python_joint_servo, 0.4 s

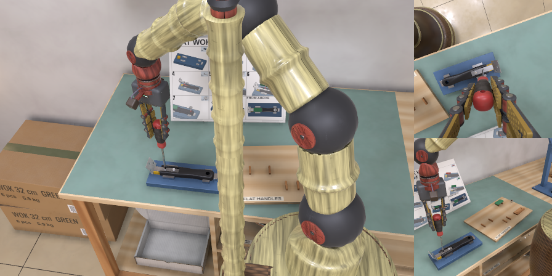R joints -52 14 28 87 0 51 71, 389 462 208, 0 0 -100, 32 95 0, 31. Torso joints 145. Camera -504 127 1080, 70 15 -70, 15 -99 -6
arm.servo_j([-0.910, 0.237, 0.484, 1.526, 0.001, 0.887, 1.233])
arm.gripper.move(0.031)
torso.move(0.145)

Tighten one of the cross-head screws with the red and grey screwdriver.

arm.servo_j([-0.910, 0.242, 0.486, 1.525, 0.005, 0.885, 1.914])
arm.gripper.move(0.000)
